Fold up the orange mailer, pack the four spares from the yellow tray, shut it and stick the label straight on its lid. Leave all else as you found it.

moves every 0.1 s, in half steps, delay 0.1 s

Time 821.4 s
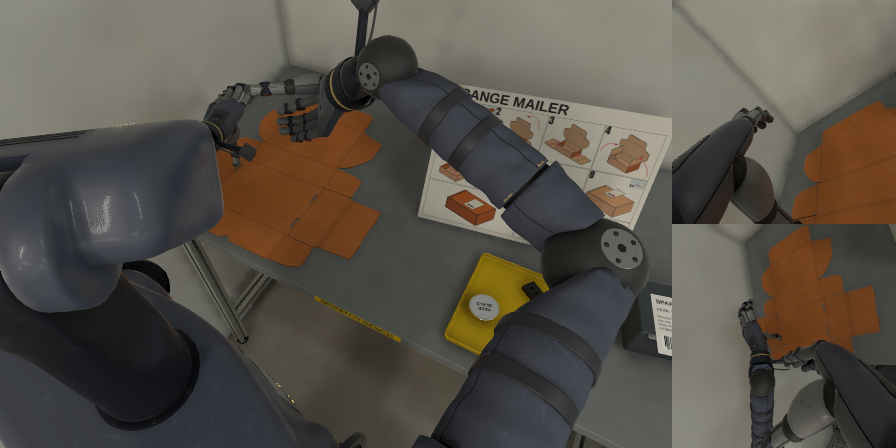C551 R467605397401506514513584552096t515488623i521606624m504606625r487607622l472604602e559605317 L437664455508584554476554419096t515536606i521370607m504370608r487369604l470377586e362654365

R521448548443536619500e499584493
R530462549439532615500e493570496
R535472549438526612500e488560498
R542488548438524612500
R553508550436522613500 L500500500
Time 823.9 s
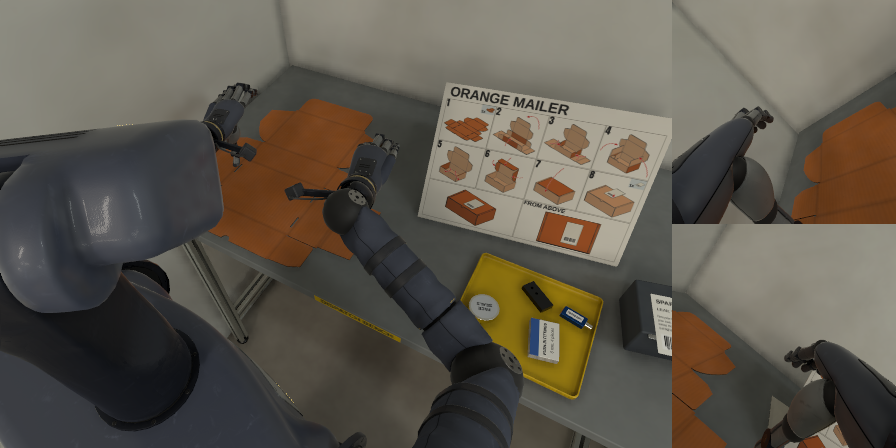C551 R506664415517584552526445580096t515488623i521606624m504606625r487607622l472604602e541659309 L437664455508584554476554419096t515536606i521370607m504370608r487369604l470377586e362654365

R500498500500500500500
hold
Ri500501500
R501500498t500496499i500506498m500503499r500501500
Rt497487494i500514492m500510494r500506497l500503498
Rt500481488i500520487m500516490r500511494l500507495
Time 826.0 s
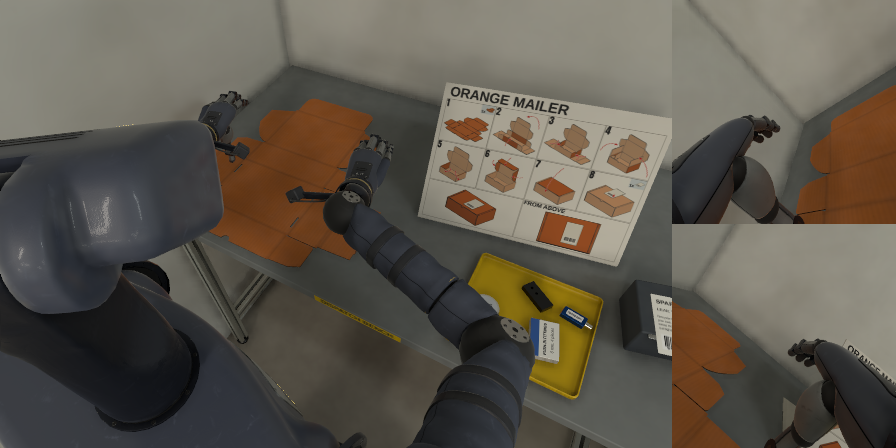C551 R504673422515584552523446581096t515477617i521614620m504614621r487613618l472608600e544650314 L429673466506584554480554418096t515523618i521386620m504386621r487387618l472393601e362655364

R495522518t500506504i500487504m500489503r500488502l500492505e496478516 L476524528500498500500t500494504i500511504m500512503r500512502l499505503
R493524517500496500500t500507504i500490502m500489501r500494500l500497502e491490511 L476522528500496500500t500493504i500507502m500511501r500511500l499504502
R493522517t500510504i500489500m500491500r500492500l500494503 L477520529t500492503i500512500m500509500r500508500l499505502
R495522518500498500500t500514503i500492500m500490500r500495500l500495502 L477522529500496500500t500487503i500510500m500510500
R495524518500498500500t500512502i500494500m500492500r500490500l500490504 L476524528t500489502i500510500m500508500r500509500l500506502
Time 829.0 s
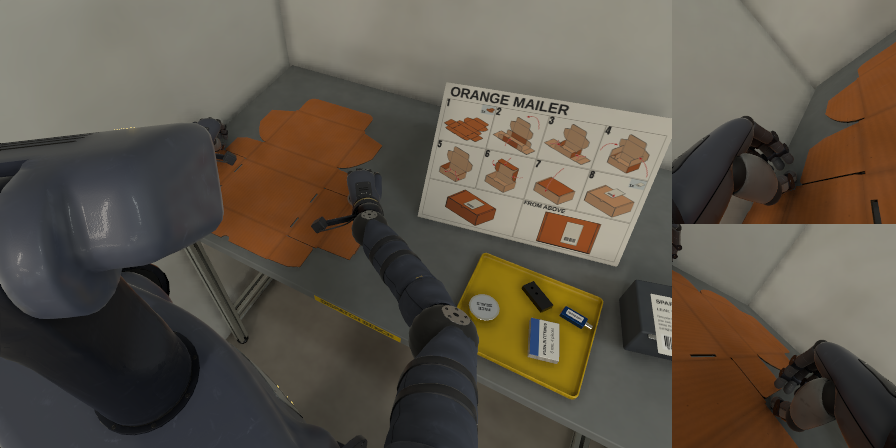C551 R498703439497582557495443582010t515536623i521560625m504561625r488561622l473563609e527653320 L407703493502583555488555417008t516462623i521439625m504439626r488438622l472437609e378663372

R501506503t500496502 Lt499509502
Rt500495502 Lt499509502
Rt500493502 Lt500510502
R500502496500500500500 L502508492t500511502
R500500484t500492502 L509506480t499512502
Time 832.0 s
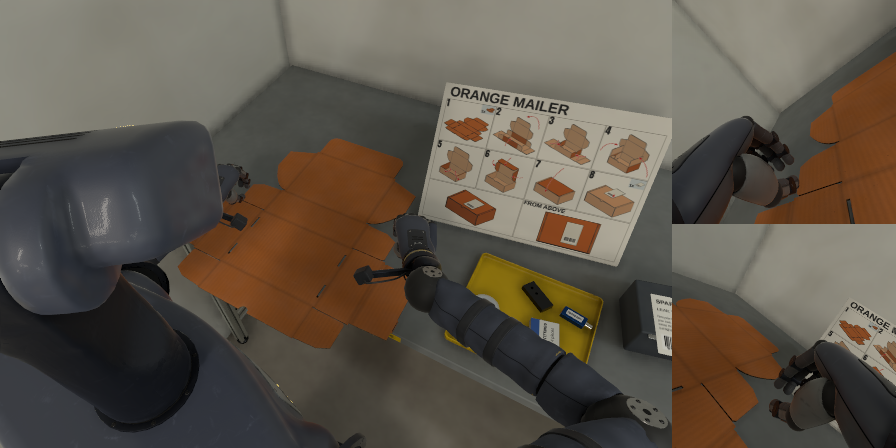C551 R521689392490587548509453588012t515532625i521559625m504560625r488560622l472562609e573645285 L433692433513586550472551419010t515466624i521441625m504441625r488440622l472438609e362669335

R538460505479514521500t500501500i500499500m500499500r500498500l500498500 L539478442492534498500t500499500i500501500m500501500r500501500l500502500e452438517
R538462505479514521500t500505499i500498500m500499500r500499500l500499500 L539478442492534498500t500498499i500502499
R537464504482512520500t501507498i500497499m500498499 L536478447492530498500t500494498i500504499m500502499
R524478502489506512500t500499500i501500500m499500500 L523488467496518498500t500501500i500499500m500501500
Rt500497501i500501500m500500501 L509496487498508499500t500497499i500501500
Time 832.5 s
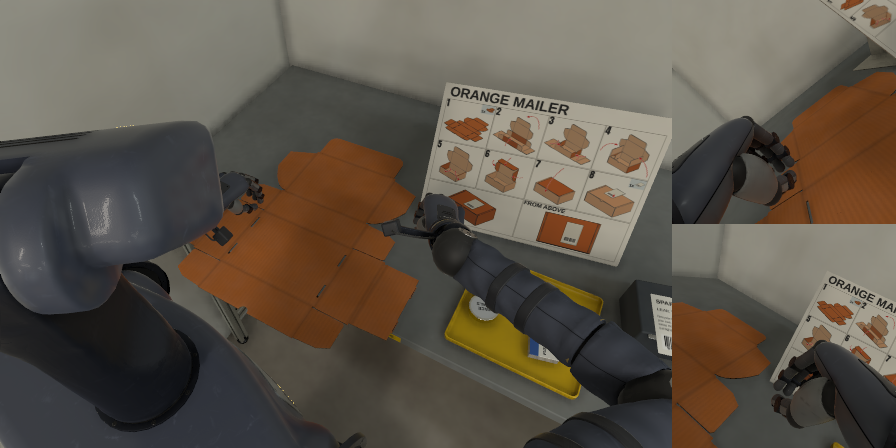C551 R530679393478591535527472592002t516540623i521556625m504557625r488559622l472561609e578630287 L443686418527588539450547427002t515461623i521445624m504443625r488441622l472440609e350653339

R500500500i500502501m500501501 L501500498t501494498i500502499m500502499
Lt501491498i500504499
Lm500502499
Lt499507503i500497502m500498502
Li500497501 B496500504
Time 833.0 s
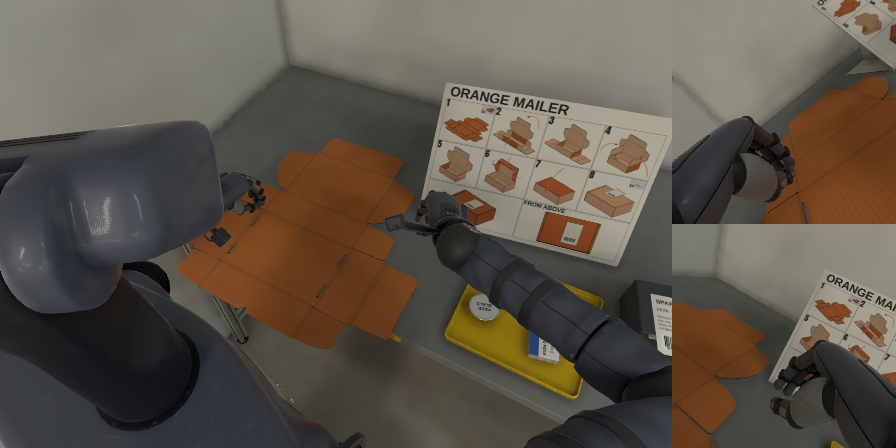C551 R530679393478591534527473592008t515535624i521558626m504558626r488559622l472561609e579629287 L443686417528588538449547428000t516456622i521445624m504445624r488441622l472440609e349651340

Lm500498501 B483500517
Lm500499500 B468499532
L490496492 B457498543
R489490491 B457498543
L496498495 B466499533
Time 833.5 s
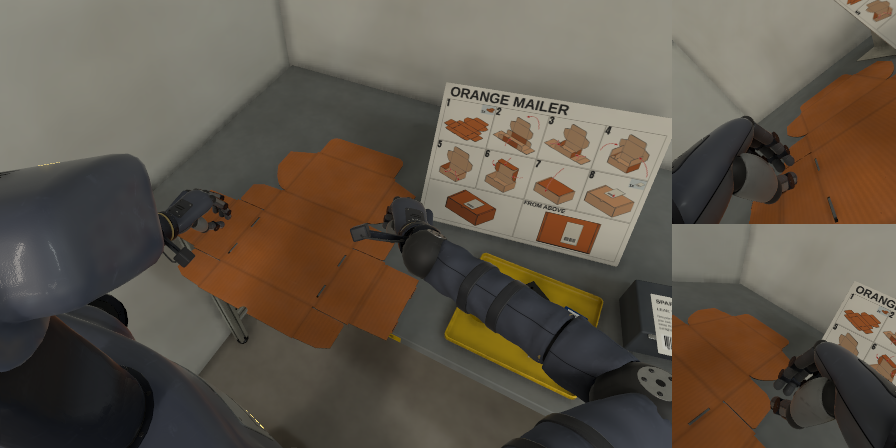C551 R510679388474592531518473595008t515535624i521558626m504558626r488559622l472561609e570629288 L421686405524588540456547423006t515464624i521442625m504442625r488441622l472440609e337651322

B482500516
R515510510499502502500 L513504509
hold
hold
hold
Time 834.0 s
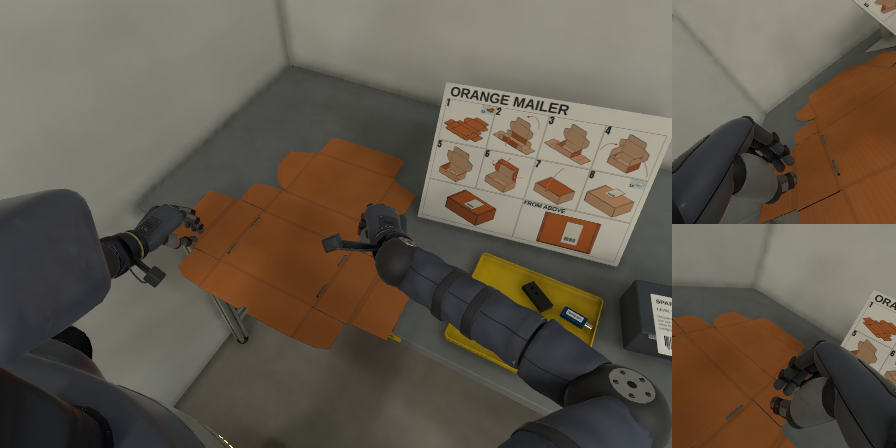C551 R502680386473591530515473595008t515535624i521558626m504558626r488559622l472561609e564629288 L412686398522588541459547421007t515464624i521442625m504442625r488441622l472440609e329651307

hold
hold
R504502502
hold
hold
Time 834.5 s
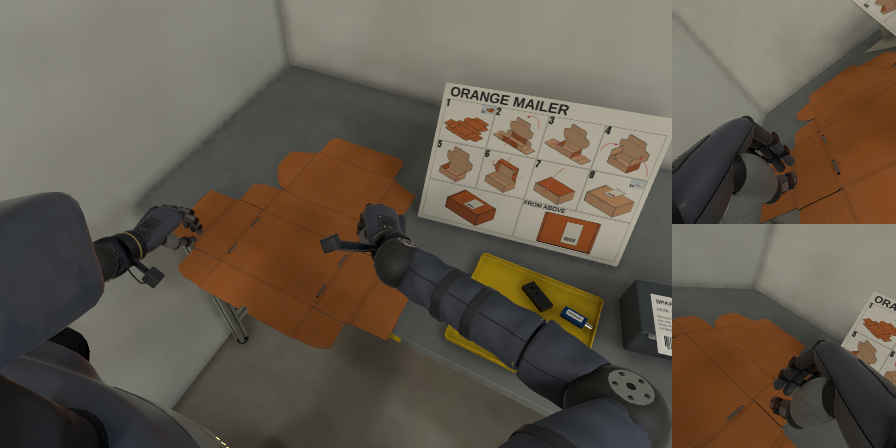C551 R501679386473591530515473595008t515535624i521558626m504558626r488559622l472561609e564629288 L412686398522588541460547421007t515464624i521442625m504442625r488441622l472440609e329651307

hold
R522500510498508512500 L521506478499508502500
R547504522494516524500 L546512457499518502500
R562506525493518530500 L563516443496522503500
R558506523493518530500 L569520437496524503500
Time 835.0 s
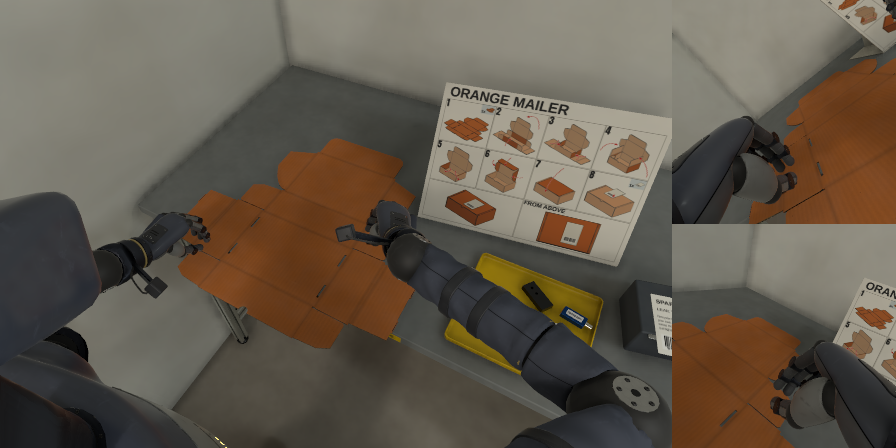C551 R507679389466589530524477594008t515535624i521558626m504558626r488559622l472561609e565630287 L418688392524589539453546425007t515464624i521442625m504442625r488441622l472440609e329652308

R554504523493520530500 L570520436496526503500
R553504524493520530500 L566522438496526503500
R552506526495518529500e503494499 L553534449497522501500
R552510526500518530500 L538546464497516501500
R546512525503516531500 L520548481
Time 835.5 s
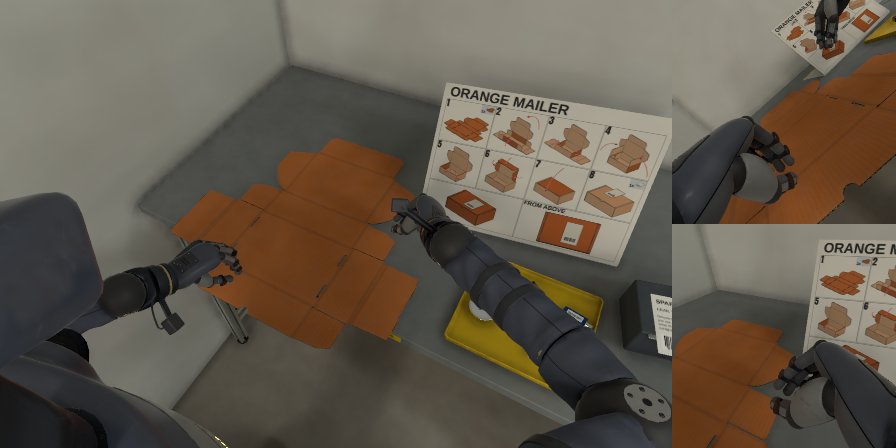C551 R521681395447578533544492589008t515535624i521558626m504558626r488559622l472561609e566629284 L434695376530590531437543435007t515464624i521442625m504442625r488441622l472440609e332656311

R540516527506516531500 L507540492
R533518527511516529500 L499534497
R528520527516514529500 L499528502
R527524526516512529500 L500526500
R523524529519512528500 L500526500t500501500
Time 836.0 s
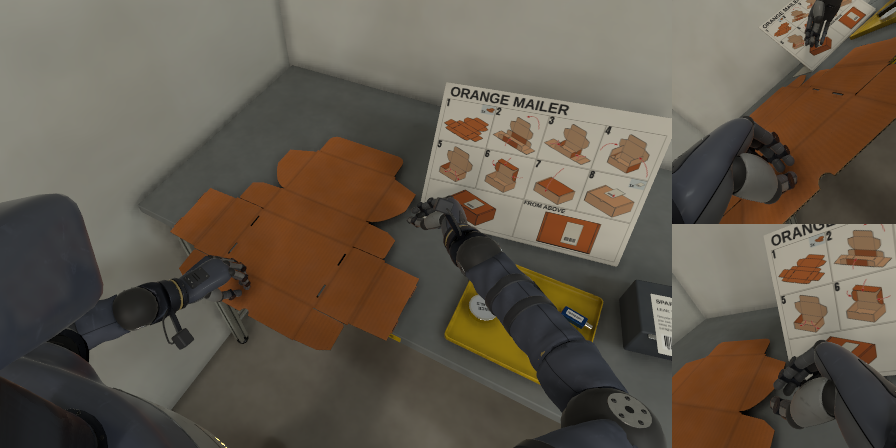C551 R530684403433557548557499582008t515535624i521558626m504558626r488559622l472561609e564635284 L436705374530591530436542436006t515463624i521442625m504442625r488441622l472440609e335660308

R520526529520514527500 L499526502
R515526527518512526500 L499524502
R488518530512506516500 L500514500t500503501
R457510536504498505500
R442510539500492500500
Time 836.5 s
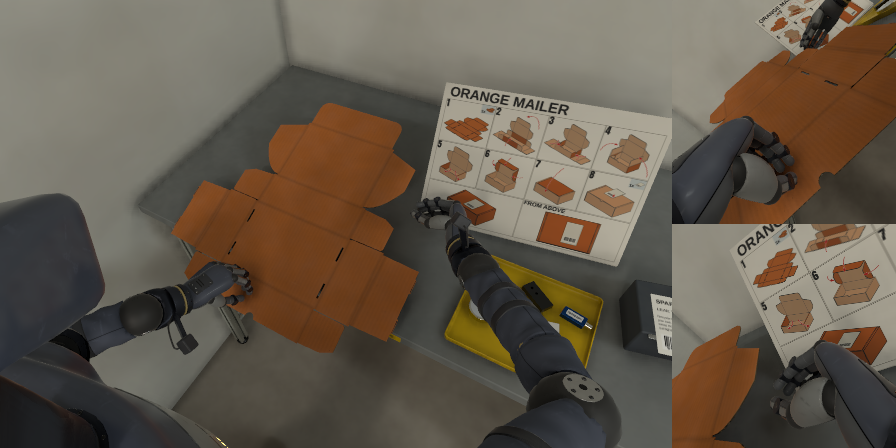C551 R531689411428536559564500577008t515535624i521558626m504558626r488559622l472561609e558640290 L436710375530591530436542436007t515464624i521442625m504442625r488441622l472440609e337663306

R442510539498492499500
R443510537498494499500 L500502500500502500500
R445510534499494497500 Lt499500500
R467504523499496497500
Lt500499500
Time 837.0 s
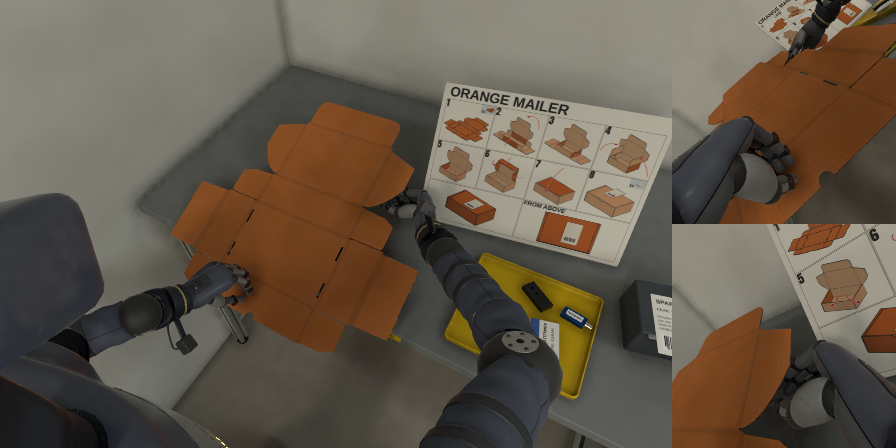C551 R516692420424537554558499581008t515535624i521558626m504558626r488559622l472561609e546640303 L436710374530591530435542437007t515465625i521442625m504443625r488441622l472440609e336662306

R502500501
hold
Lm499499500
hold
L502490501501498498500m500498500
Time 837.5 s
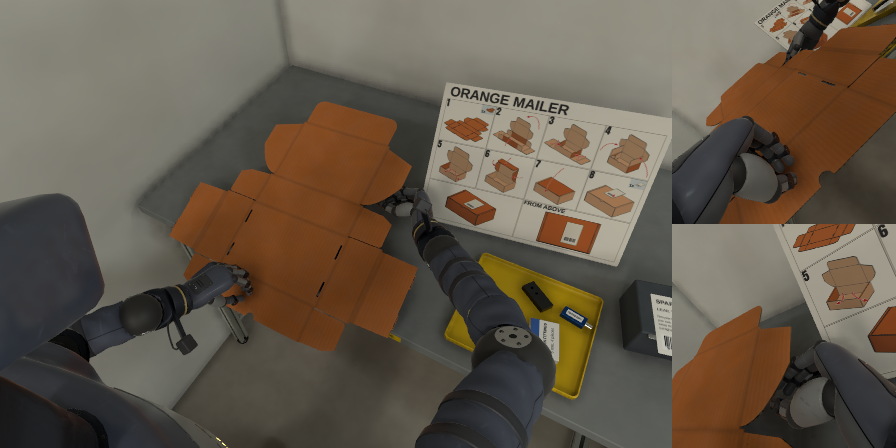C551 R515692421425537554558500581008t515535624i521558626m504558626r488559622l472561609e544639305 L436710374530591530435542437006t515464625i521442625m504443625r488441622l472440609e336662306

L504474500506498494500t500501499m500499500
L517458507511498488500
L533448523518496485500t500501500m500501500
L547452544522492480500
L559466562524492477500
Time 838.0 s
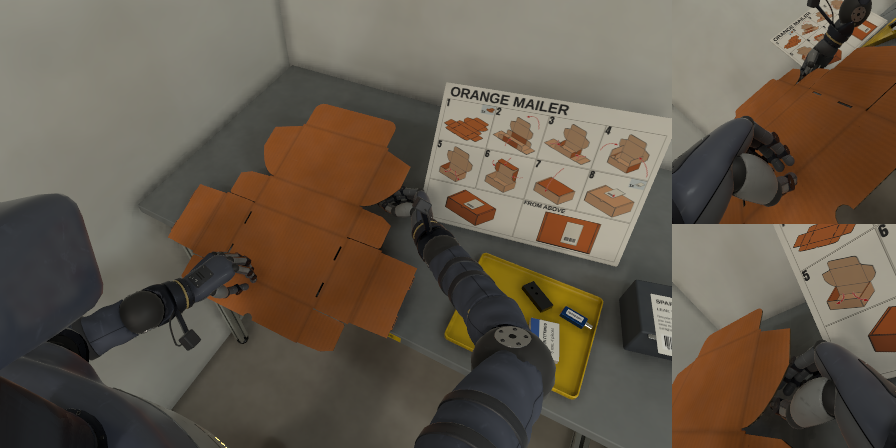C551 R515692420425537554558500581008t515535624i521558626m504558626r488559622l472561609e544639305 L441700378537584539441554440008t515465624i521442625m504442625r488441622l472440609e339666303

R500500500 L557490566523492479500t500499500
L545512555521492482500
L527528533514494487500
L511532513
L502526501
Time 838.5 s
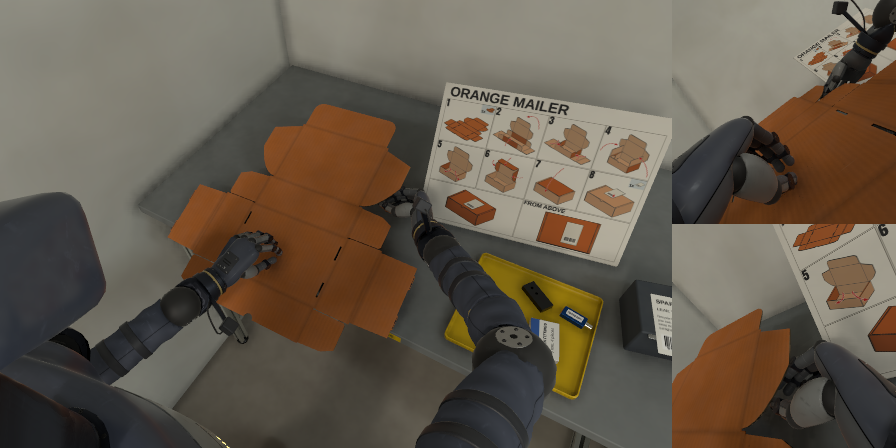C551 R515692420425538554558500581008t515535624i521558626m504558626r488559622l472561609e544639305 L453700392547569555455572447005t515462624i521442625m504442625r488441622l472440609e360682299

Lt500504501
L501512503499500502500t500507502
Lt500510503
Ri501499499 L501510503t500511503
L501512503t501512504
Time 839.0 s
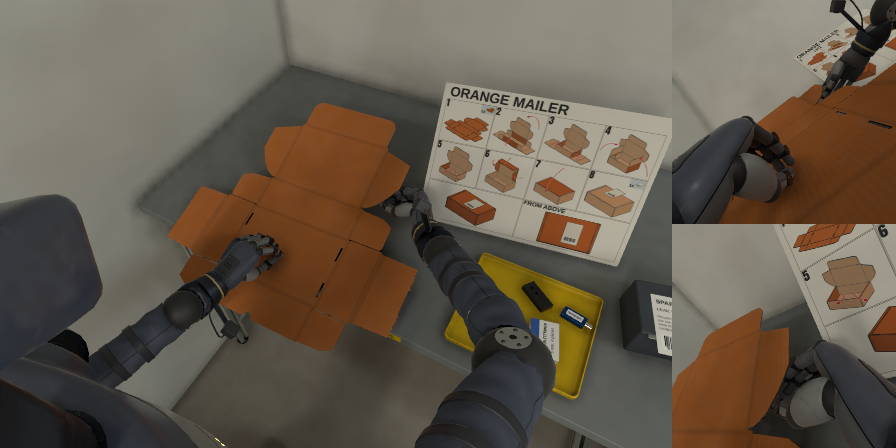C551 R515692420425537554558500581007t515536624i521558626m504558626r488559622l472561609e544639305 L453702391547569555455572448000t515457622i521442625m504442625r488441622l472440609e362683298

L501516503t501514504
L501518503t501515504
L501520503t501516504
Rt501500500i500501501 L501520503t501518504
Ri499501501 Lt501520504
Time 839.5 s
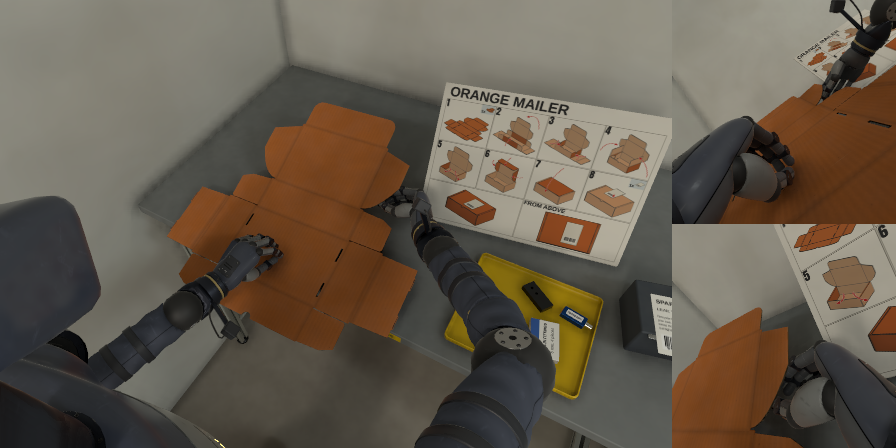C551 R515692420425537554558500581007t514536624i522557625m504558626r488559622l472561609e544639305 L453702391547569555455573448000t515457622i521442625m504442625r488441622l472440609e362683297

Lt501521505
Lt501523505
L501518503t501524505
Rt502500500 Lt502525505
L501520503t502527505
R498488499500492500500 Lt502528505
R491468491498478499500 Lt502529505
R486450481497468496500t503499501 Lt501530505
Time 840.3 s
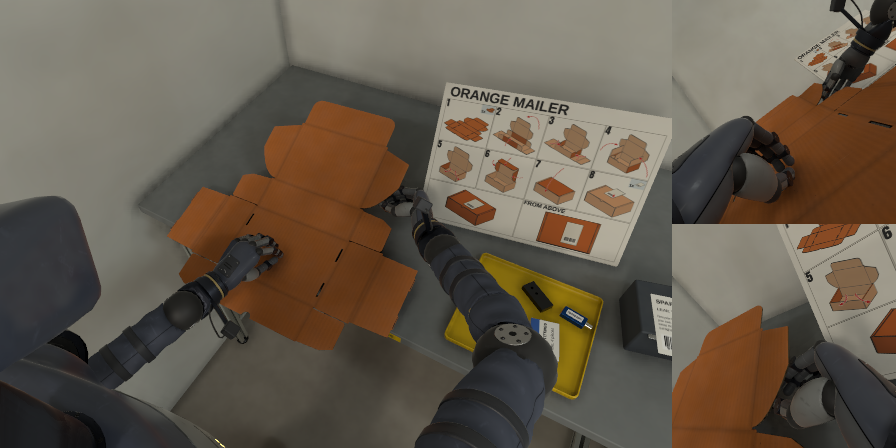C551 R514690419423537551555499584007t514536624i521558626m504558626r488559622l472561609e545638305 L453702392548568556456573448001t515458622i521442625m504442625r488441622l472440609e362683297

R480448471497464494500e518420508 Lt502531505
R476452461494462490500t503497501e523436499 Lt502532505
R471460457493464487500e522436494 Lt502533504
R468468455495466484500e517436494 L503528504t502534504
R462476454494464481500t499500500i500496499e506438501 L500526504t502534504
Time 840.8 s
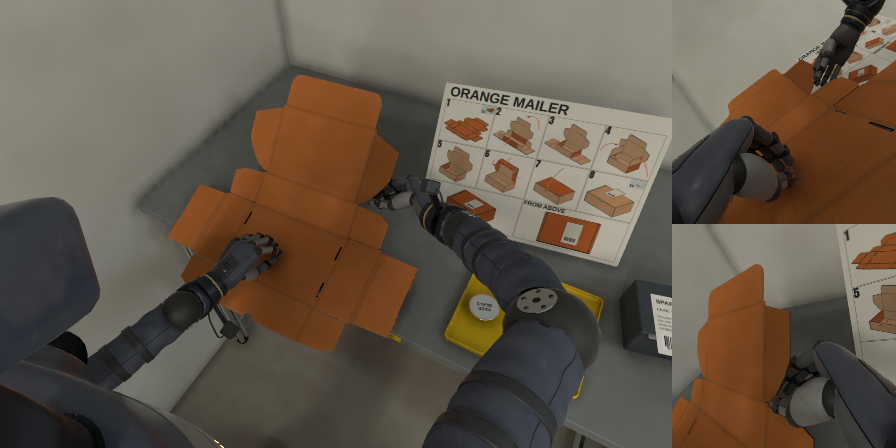C551 R508677409414546524526499596009t517535625i521562626m504558626r488559622l472561609e550619307 L453701391548568556456573449002t515460623i521442625m504442625r488441622l472440609e362683297

R461486455495466479500i501495499e501448503 L499524502t503534504
R462492461498468478500i501496499e495458504 L499522502
R466500467502468476500t499500500e492470507
R466508474505468475500i500498499e491488509
R467512482506470476500t500502499e491498509
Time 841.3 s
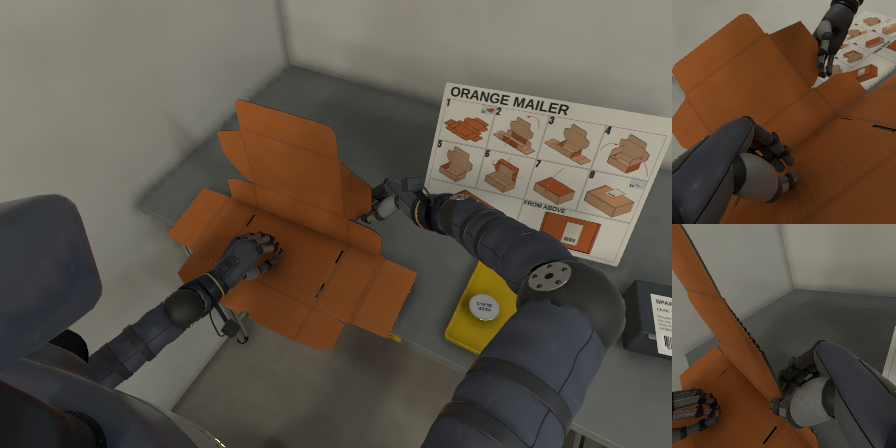C551 R500675397423563499497498600009t514534625i521557625m504558626r488559622l472561609e551606307 L453701392548568556456573448007t515464624i521442625m504442625r488441622l472440609e362683298

R465514485506472476500e488498509
R462516486509472475500t503505499e487500511 Lt503530502
R460520485509470475500t504507499i500500501e483502514 Lt503529502
R462520490509470475500t506508499e481502514 Lt504528502
R463524496509472475500t507509498e478504515 Lt505526502
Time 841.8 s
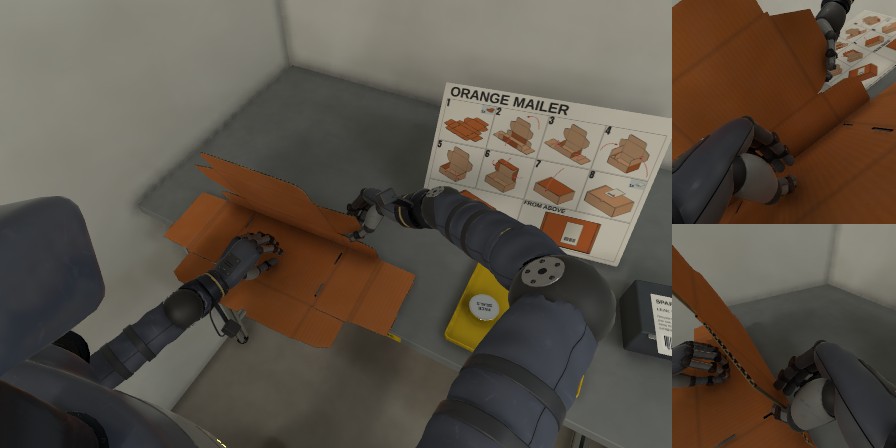C551 R495680391441579487471495596012t511531625i521557625m504558626r488559622l472561609e549606308 L453701392547568556455573448009t513466625i521442625m504442625r488441622l472440609e362683298

R463526500512474475500t508510498i500500499e472502521 Lt506525502
R461534501512474475500t507511498i500500499e467502523 Lt507524502
R463536505513474473500t505510498e466508525 Lt508523502
R468538505514474474500t502503500m500499500r500497500l500497500e467510523
R471536507515474476500t498501499i500497499m500498499r500494500l500494500 L501522498t508522503
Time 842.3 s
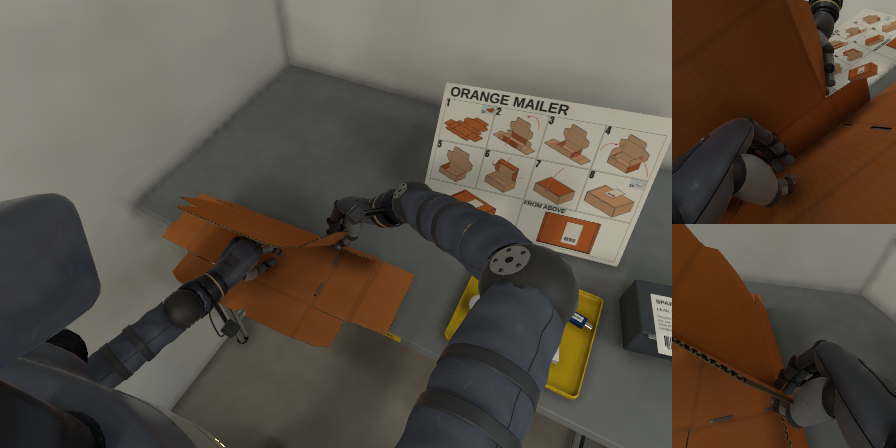C551 R488688390464592484448494585004t517538623i521558625m504558626r488559622l472561609e543607313 L453702392547568556455573448009t513466624i521442625m504442625r488441622l472440609e362683298

R471536507516476479500t498503499 Lt509522503
R478530506511482483500t499504499
Rt498508498m500499500 Lt510521503
R493518505502496496500t498511497i500502501 L501522498t506515503i500501500
R494518503t498511497 Lt503498500i500504499m500501500
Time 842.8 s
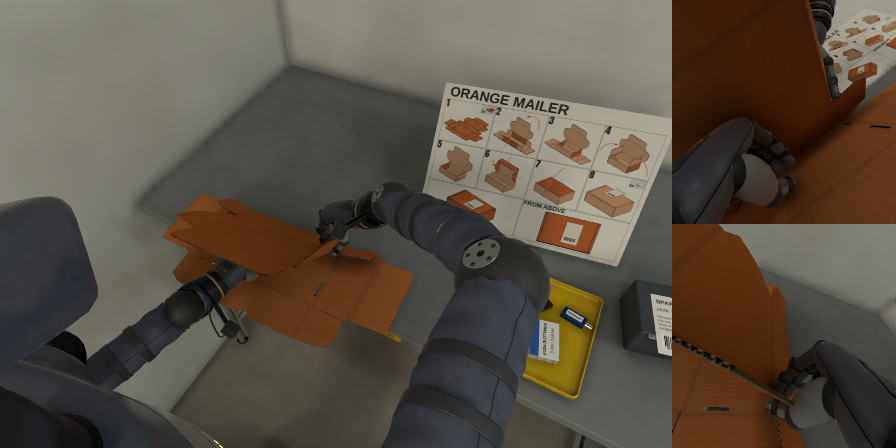C551 R485692391479597489435494576006t518532625i521552623m504556625r488553622l472555609e537608316 L452702392547568556455573448007t514465623i521442625m504443625r488441622l472440609e362683298

R500510504495506504500t498510497 L503522499t503489497i499508497m500503499
R510496503489516512500 L502520501t503487496i499509497m501504498
R517482502485522519500t498508498 L501514503t501492498i500506498
R522472501485526524500t498506498i500501501 L499512502t501497499i500504498
R523468499486526525500t499502499i500500501m500501500 L500512500t499512505i500497501m500496502
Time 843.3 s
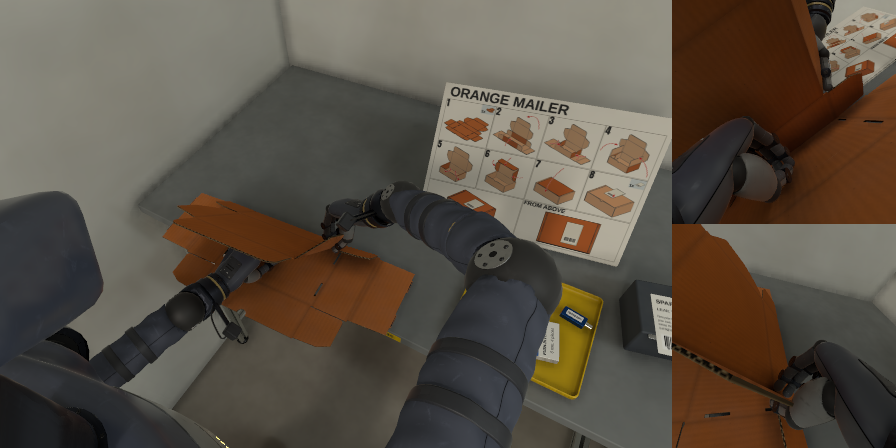C551 R487689391468593485444495583004t516537624i521557624m504556625r488553622l472555609e540608315 L453704392547569555455572447000t516453620i521445625m505446623r488441622l472440609e363683297

R525468500486526525500t500501500i500498500m500499500r500499500l500499500 L500516500t499515506
R526472503486526525500 Lt499518506
R526474507486526525500m500499500 L499518502t500521506
R525476512488526525500r500499500l500499500 L499520502t500523506
R526480514489526524500t501500500 Lt500525506
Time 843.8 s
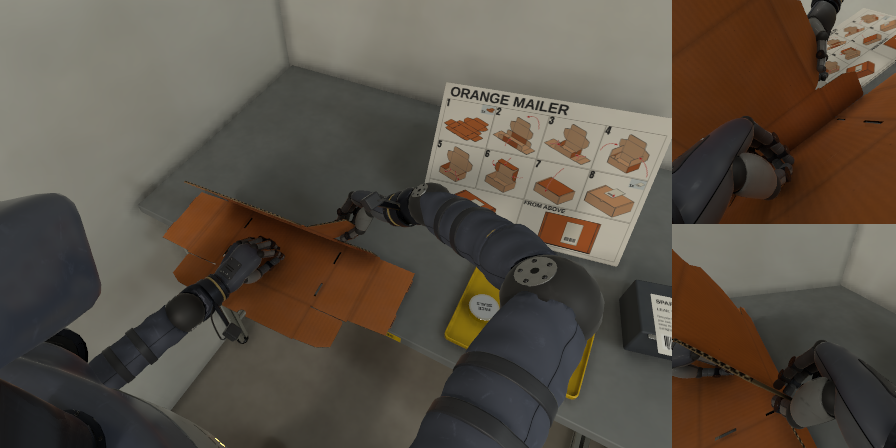C551 R492681391444581485468495594004t515538624i521557625m504557626r488552622l472554609e547608309 L453704392548568555455573448000t515452621i521441626m505442625r488441622l472440609e363683297

R527484517491526525500t500499500i500498499 Lt500528506
R526486519491528525500 Lt500529506
R528488520491528525500m500499500 Lt500531506
R529490523493528526500t500499500 Lt501532506
R529496530495528525500i500501501m500502500r500507500l500507500 L497524501t501534506
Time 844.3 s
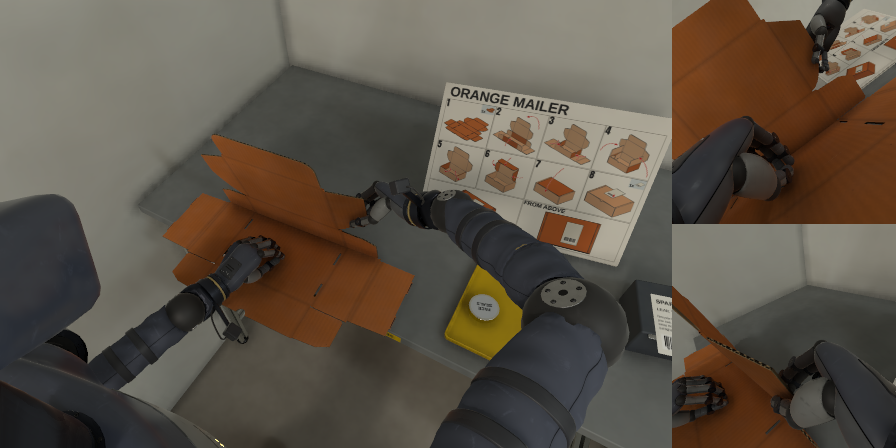C551 R498675396424565496493498600004t515537624i521556625m504556625r488551622l472553609e553612305 L453704392548568555456573448000t515455622i521442626m505442625r488441622l472440609e363683297

R530500537498528524500t500499501i500502501l500506500 Lt501535505
R531508542499530522500l500506500 Lt501537505
R535516549500532521500 Lt501538504
R536524552503534520500 L497526501t501540504
R533534552504534518500 L498526499
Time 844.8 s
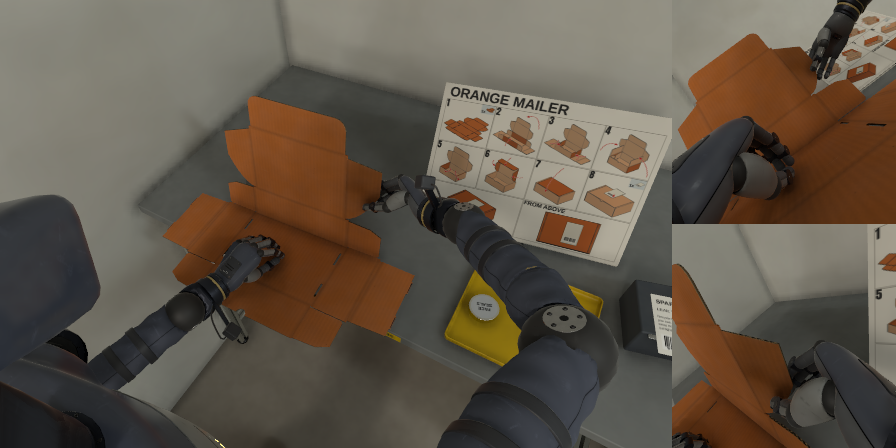C551 R506676407414548518520500598007t515536625i521558626m504558625r488558622l472560609e554622303 L453703392548568556456574449000t515457623i521442626m505442625r488441622l472440609e363683297

R525532541504526514500 L498526499
R513518523 L496526498
L496526498t502538503
R499500502500502500500
L496524498t502538503
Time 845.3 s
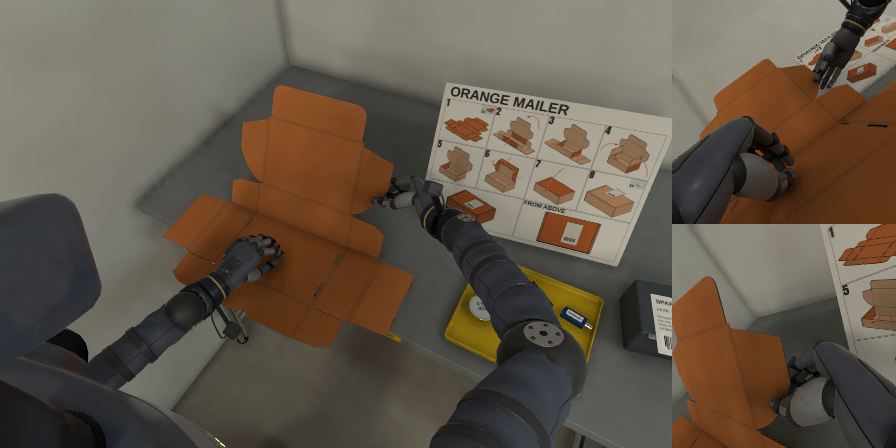C551 R511680413415541532535500594007t515536625i521558626m504558625r488558622l472560609e550632303 L453703392548568556456574449002t515459623i521442626m505442625r488441622l472440609e363683297

hold
hold
Lt502537504
hold
R500502504t499500499i500499499 L496524495t501538503
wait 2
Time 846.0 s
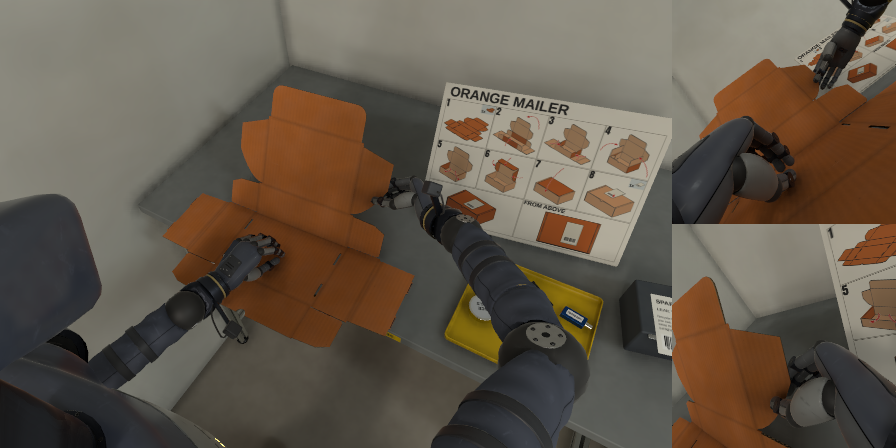C551 R511680414415541532535500594007t515535625i521558625m504558625r488558622l472560609e550632303 L453703392548568556456574449003t516460623i521442626m505442625r488441622l472440609e363683297

Rt500501500
hold
R505502498500502500500i500501501
R530504482503514504500
R560508467503526506500t500499500i499502500m500502500r500502500l500502500
R574514456504530509500
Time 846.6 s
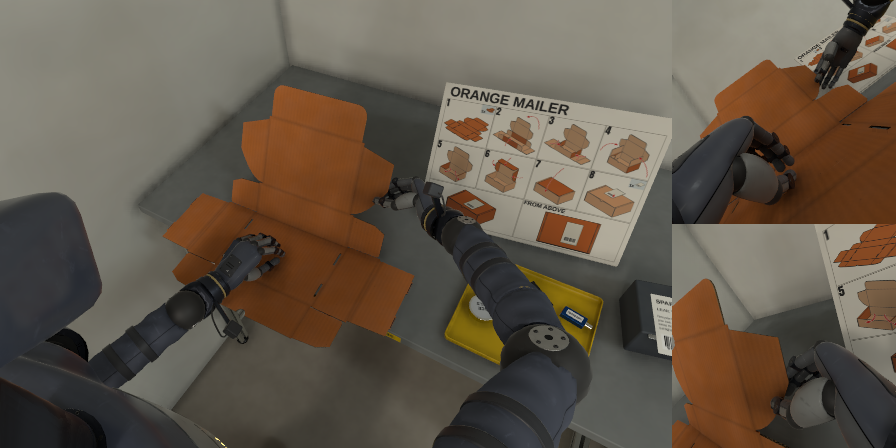C551 R513681413416540536539500592007t515536624i521559626m504558625r488558622l472560609e552633300 L453703393548568556456574449004t516461623i521442626m505442625r488441622l472440609e363683297

R568520460506528510500t500496500i500504500m500504500r500504500l500504500
R544528474506518510500t500495500m500504500r500504500l500504500
R519532490504506509500i501503500m500504500r500504500l500504500 L493524496
R502534501503500506500t500494500i500505500m500505500r500505500l500505500 L495510497
R495536504503496506500t500496500i500504500 L493496496495500504500t501536503
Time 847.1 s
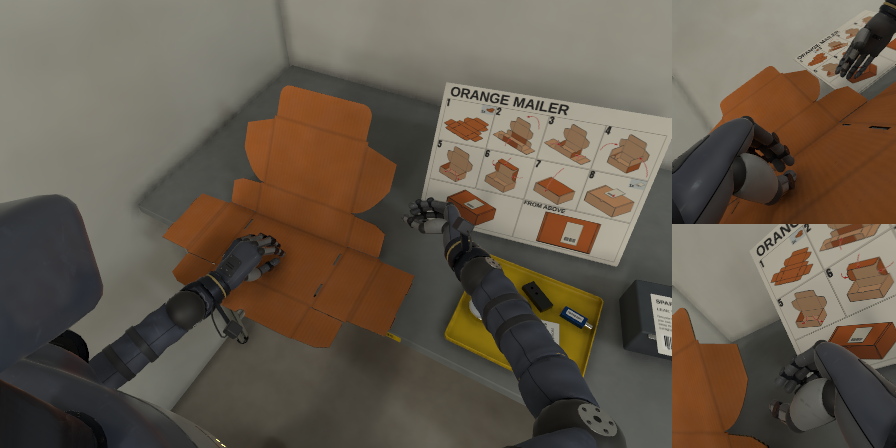C551 R527687405421531553556500583017t515531624i521563625m504563625r488564622l472566609e557648285 L453702392548568556456573448006t516463623i521442626m505442625r488441622l472440609e363683298

R494534503503494506500t500493500i500507500m500506500r500507500l501507500 L484484496488508509500
R494530503503496506500m500505500r500505500 L474480497481518517500t499514502m500499500r500499500l501499500
R495520504503498504500 L474484502481524522500t497497500i500499500
Rl500501500 L479488505483528523500t497489499i500498500m499497500r500498500l500497500
L487488507488530521500t498486498
